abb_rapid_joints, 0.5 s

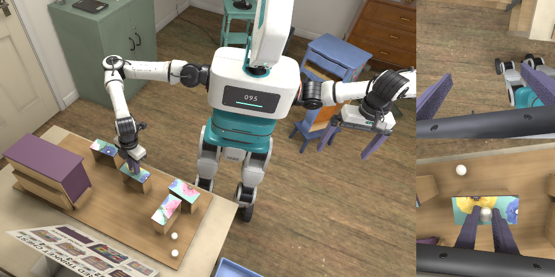R joints 28 87 -36 120 -96 84 61, 342 -411 137, 0 0 -100, 49 87 0, 23. L joints 157 56 -119 103 -49 110 -135, 340 300 467, 0 0 -100, 0 -100 0, 128. Torso joints 397. Base. Camera 944 -82 1106, -65 -4 -75, -16 98 8
T_ROB_R: MoveAbsJ [28.3,87.4,-36.1,119.7,-96.0,84.3,60.5], vmax, fine, tool0;
T_ROB_R: g_MoveTo 23.2;
T_ROB_L: MoveAbsJ [156.8,55.5,-119.3,103.2,-49.3,109.7,-134.7], vmax, fine, tool0;
T_ROB_L: g_MoveTo 128.0;
Set_torso [397.3];
Set_base [0.0,0.0,0.0];

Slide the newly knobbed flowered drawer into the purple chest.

T_ROB_R: MoveAbsJ [32.2,89.3,-32.2,120.6,-90.3,89.9,60.1], vmax, fine, tool0;
T_ROB_R: g_MoveTo 0.0;
